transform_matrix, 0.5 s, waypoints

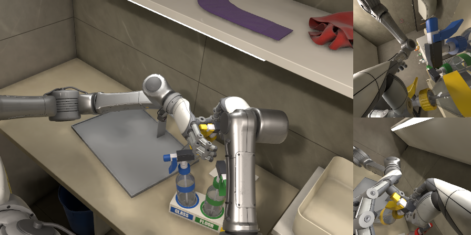R 683 -134 324, 15 35 -93, 42 83 38, 17, tips 15 31 134, 25 64 135, 7 64 134, -11 47 60. L 661 -154 304, 64 -74 -22, 74 67 -10, 104, tips 6 39 115, 25 -142 112, 7 -143 112, -11 -143 108. Base. Camera 29 -606 976, 55 55 -63, 75 -65 10
right matrix: -0.898 0.416 0.145 0.683 0.440 0.828 0.348 -0.134 0.024 0.376 -0.926 0.324; gripper: 0.017; thumb: 0.015 0.031 0.134; index: 0.025 0.064 0.135; middle: 0.007 0.064 0.134; ring: -0.011 0.047 0.060
left matrix: -0.226 0.737 0.637 0.661 0.099 0.668 -0.738 -0.154 -0.969 -0.104 -0.224 0.304; gripper: 0.104; thumb: 0.006 0.039 0.115; index: 0.025 -0.142 0.112; middle: 0.007 -0.143 0.112; ring: -0.011 -0.143 0.108
base: 0.000 0.000 0.000

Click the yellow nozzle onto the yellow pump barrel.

right matrix: -0.898 0.416 0.145 0.683 0.440 0.828 0.348 -0.135 0.025 0.376 -0.926 0.324; gripper: 0.001; thumb: 0.016 0.062 0.122; index: 0.023 0.047 0.128; middle: 0.006 0.052 0.128; ring: -0.011 0.046 0.060
left matrix: -0.227 0.736 0.638 0.663 0.100 0.669 -0.736 -0.155 -0.969 -0.103 -0.225 0.303; thumb: 0.006 0.040 0.115; index: 0.024 -0.143 0.112
